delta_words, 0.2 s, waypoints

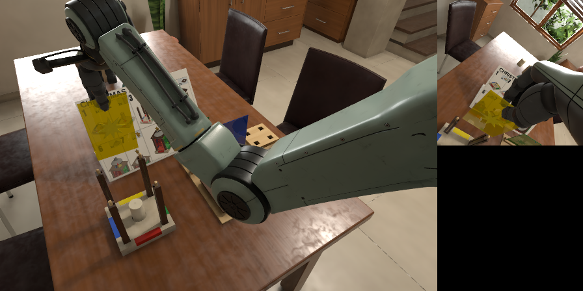R -263 382 543, -2 100 4, -52 -5 85, 0, tips 20 48 148, 30 65 150, 8 65 150, -13 52 67. Base. Camera 809, 1 69 72, 100 -1 0

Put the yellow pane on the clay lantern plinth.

R left 4 down 12 near 3 tipaway 0t502514495i499493498m499493497r500500500 B500500500
